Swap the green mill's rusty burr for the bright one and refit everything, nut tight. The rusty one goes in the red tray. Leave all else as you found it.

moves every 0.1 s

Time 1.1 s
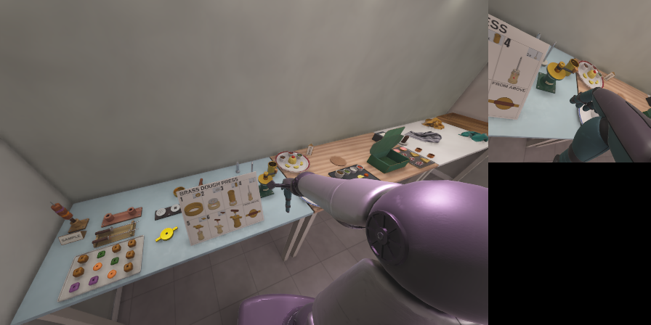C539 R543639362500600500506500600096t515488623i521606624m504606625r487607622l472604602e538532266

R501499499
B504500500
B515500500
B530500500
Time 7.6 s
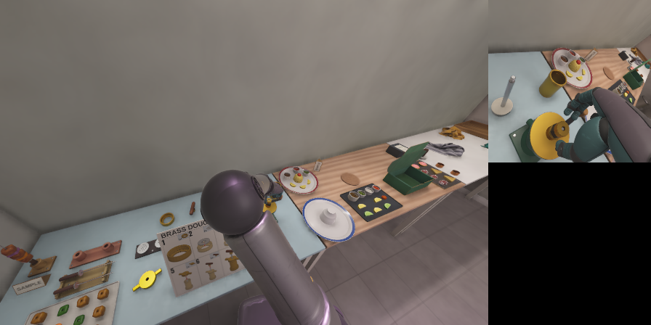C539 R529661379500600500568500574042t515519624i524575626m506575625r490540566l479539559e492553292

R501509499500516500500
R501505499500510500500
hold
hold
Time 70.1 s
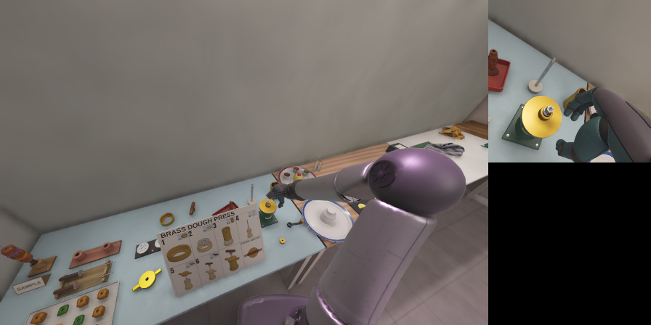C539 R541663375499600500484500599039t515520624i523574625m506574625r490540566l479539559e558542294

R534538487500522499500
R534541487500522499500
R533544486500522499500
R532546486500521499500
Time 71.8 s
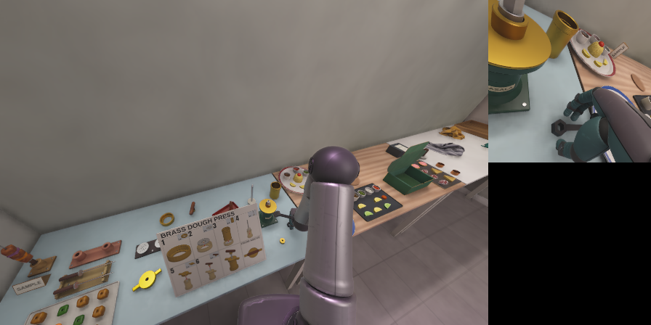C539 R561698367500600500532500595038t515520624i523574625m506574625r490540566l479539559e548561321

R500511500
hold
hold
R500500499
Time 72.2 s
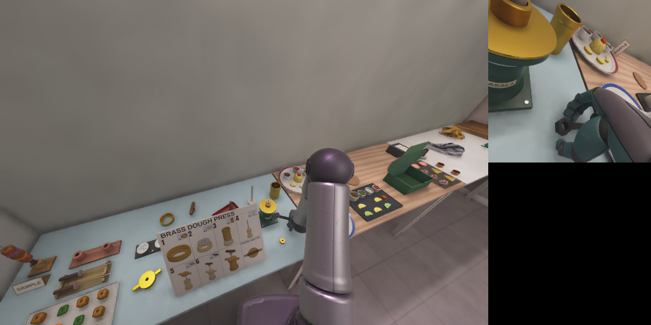C539 R561701367500600500532500595038t515520624i523574625m506574625r490540566l479539559e548563324

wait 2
Rt500504500i500495500m500495500
hold
Rt500504500i500495500m500495500
Rt500504500i500495500m500495500
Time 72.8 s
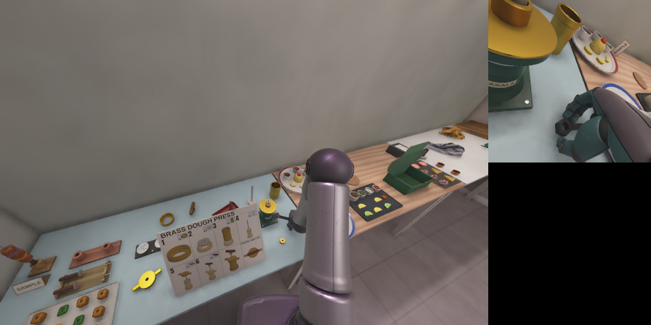C539 R561701367500600500532500595030t515524624i523569625m506569625r490540566l479539559e548563324

Ri500495500m500495500
Rt500504500i500495500m500495500
Rt500499500i500495500m501500500
Ri500497500
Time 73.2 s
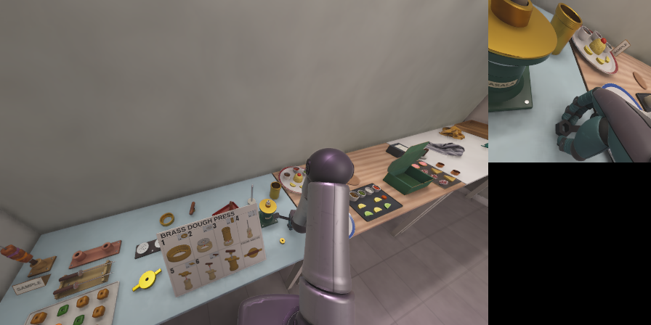C539 R561701367500600500532500595024t515526625i524563626m506565626r490540566l479539559e548563324

Rt501513497i499494498m500493497r500500499l500500499
Rt503527492i498490496m499487495r500500497l501500497
Rt502523493i499491497m499490496
Rt502523492i499490496m499490496r500500497l501501497
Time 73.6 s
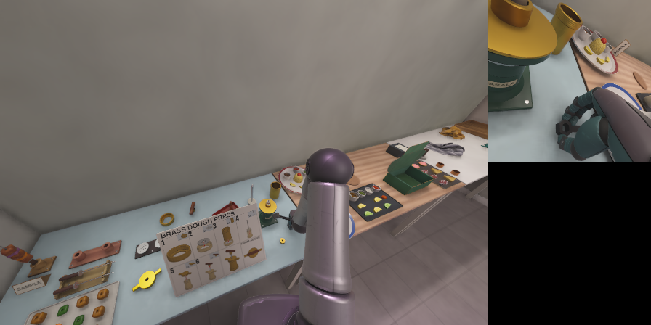C539 R561701367500600500532500595020t515528624i523563625m506563625r490540563l479539557e548563324

R500497499t502524492i499488496r500500497l501501497
R500492499m500489496
R500483499t502525491i498487495r500500497l500500498
R500472500m499488495l500500498
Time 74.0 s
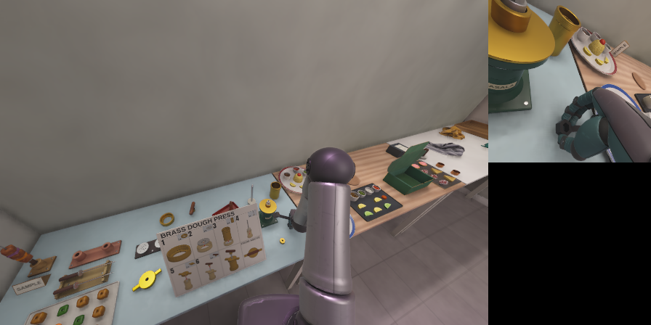C539 R561699366500600500532500595020t515528624i524563625m507563625r490540560l479540554e548561322

R497460501501499500500t503526490i498486495r500501497
R493449502501498499500t503527490i498485495m499487494l500501498
R486443504501497498500t504530488i498483494m499486493r500501498
R479442507501496497500t504532487i497482493m499485493r500501498
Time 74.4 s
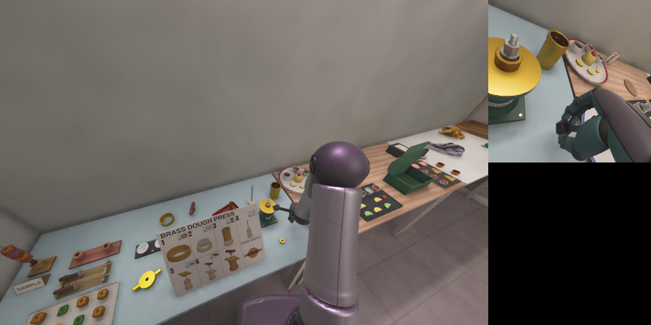C539 R559683368501600501530499595019t515529624i524563625m507563625r490541557l479541552e543549310

R471447509501495495500l500501499
R463452512502493494500r499501499
R457459515502492493500r499502499
R454465517502491493500
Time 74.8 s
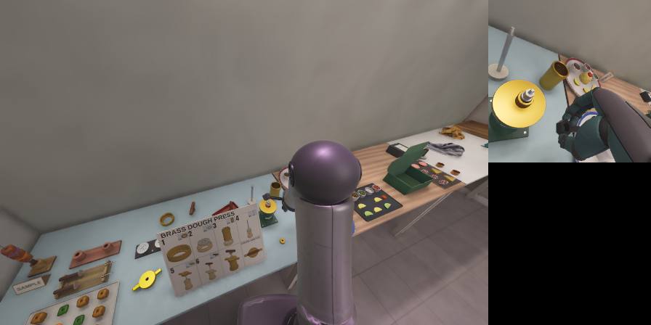C539 R547666372508600503523495597019t515529624i522563625m506563625r490542556l478542551e526542297

R455472517502492492500
R458479515502492493500
R466486511502494494500
R477495507501495496500
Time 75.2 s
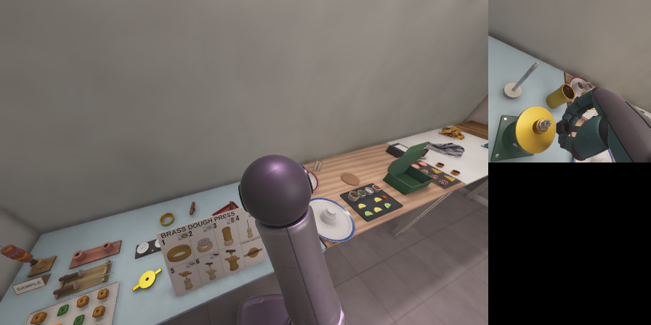C539 R533658378516599506513492599019t515529624i522563625m506563625r490543556l478542551e508544290

R487500504
hold
hold
R501500499501500500500
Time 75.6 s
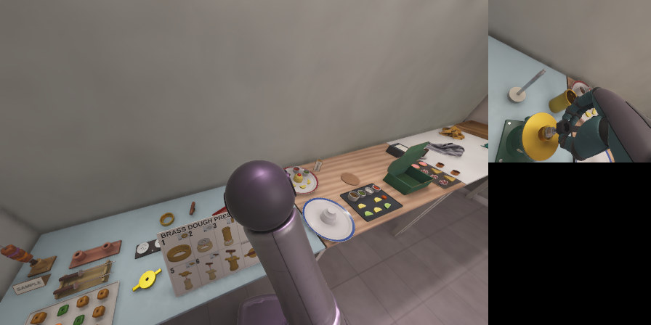C539 R530658379518598506511492599019t515529624i522563625m506563625r490543556l478542551e504545289

hold
hold
R501499499
R501500499500500499500
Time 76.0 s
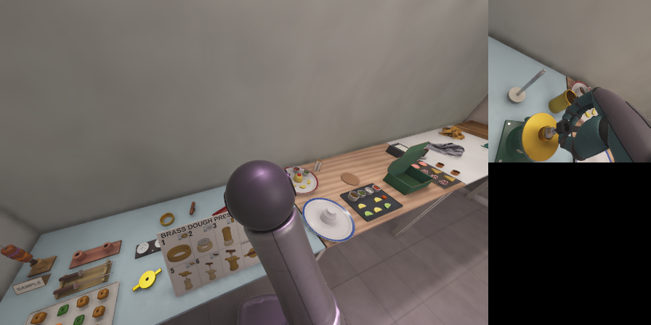C539 R530658379518598507511491599019t515529624i522563625m506563625r490543556l478542551e504545290

R501501499500499498500
R500503499500498497500
R500506499500498496500
R501508499500498496500
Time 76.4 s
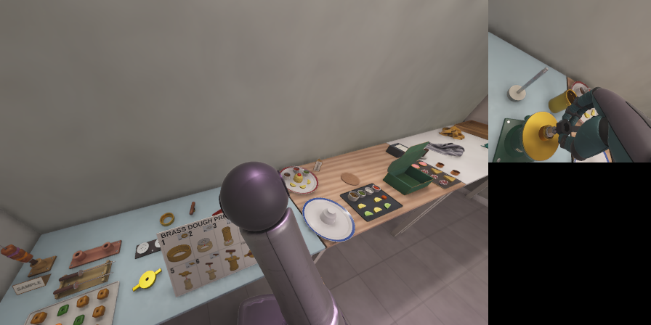C539 R530660379521597507509491599019t515529624i522563625m506563625r490543556l478542551e502546290

R501509499
R501509499
R501509499
R501507500
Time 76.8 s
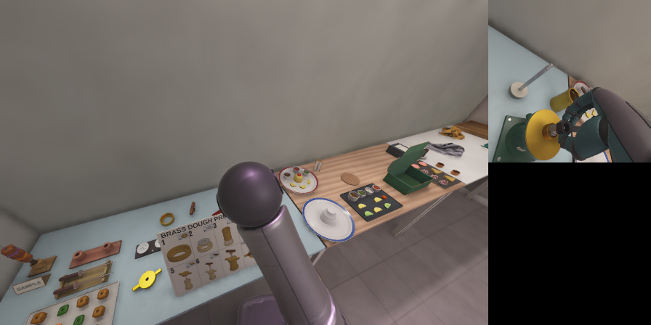C539 R530663379523597507508491599019t515529624i522563625m506563625r490543556l478542551e500548293

R502504500
R502501500
R501500500t503531487
R499500499
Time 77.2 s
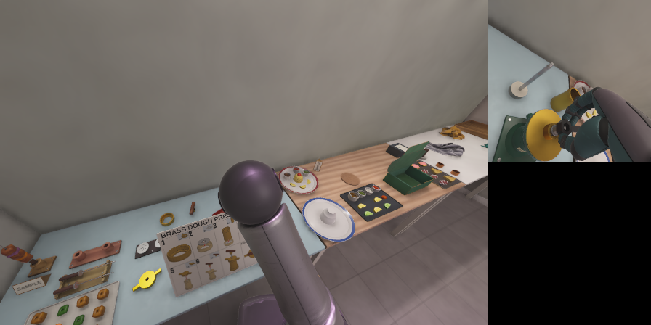C539 R530664380523597507508491599019t515529624i522563625m506563625r490543556l478542551e501549294

hold
R500500497
hold
R502500497
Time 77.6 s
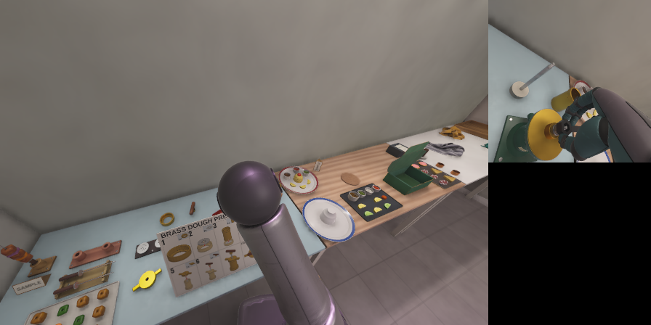C539 R530664379523597508508491599019t515529624i522563625m506563625r490543556l478542551e500549294

hold
R502500499
R501501500
R501502500
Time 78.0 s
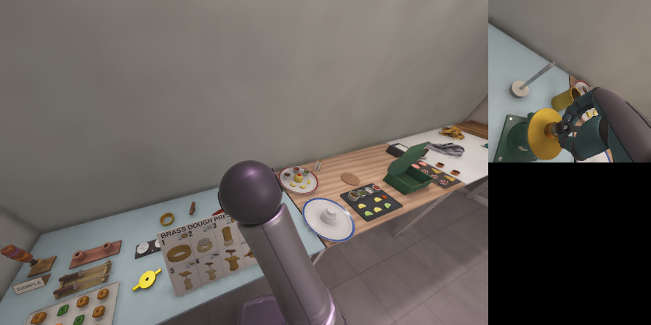C539 R530665379523597507508491599019t515529624i522563625m506563625r490543556l478542551e501549294

hold
hold
hold
R501501499
R501503499
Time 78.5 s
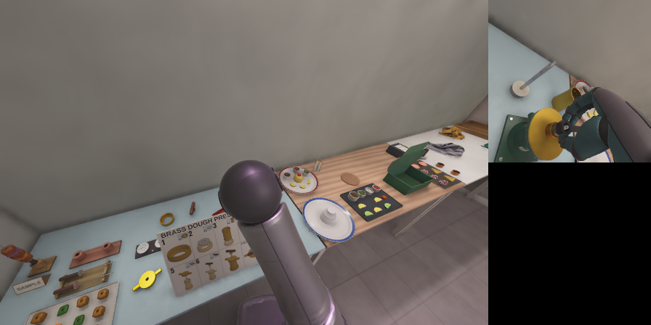C539 R530666379523597507508491599019t515529624i522563625m506563625r490543556l478542551e501549295

R501505499
R501505499
hold
R500501499
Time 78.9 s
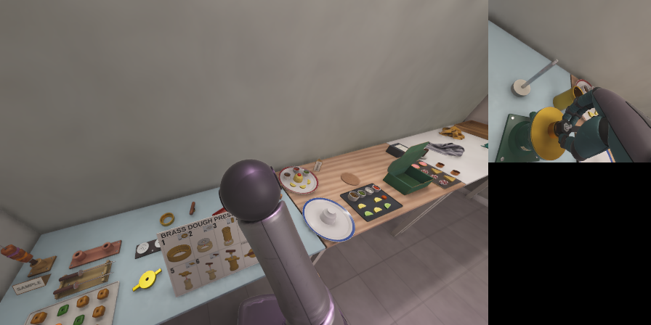C539 R530667379523597507508491599019t515529624i522563625m506563625r490543556l478542551e501550296

hold
hold
Rt501516495i500491497m499492497
Rt501500500i500499500m500499500
Rt500498500i500502500m500502500
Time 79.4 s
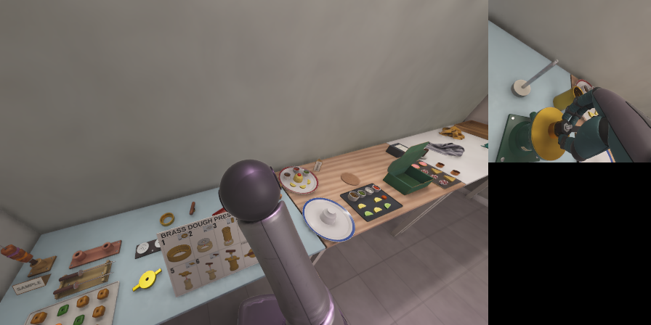C539 R530667379523597508508491599021t515527624i523564626m506564625r490543556l478542551e500550296

R501497499t500496500i499504500m500504500
R501493499500499500500t500492500i500509500m500510500r500499502l500499501
R501488499i500508500r501496504l501498505
R502480498t500496500i501505500m500505500r500499505l500499504
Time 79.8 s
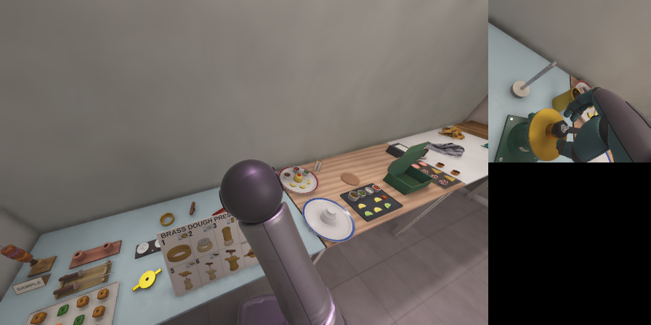C539 R530665379523597508507491599038t515520624i523573626m506573625r490541559l478540553e501549295

R503474495499499501500r500499503l501498504
R507476487498498502500r500501504l501499504
R513485477497496504500l501499504
R517497469497494505500r500501503l500501503
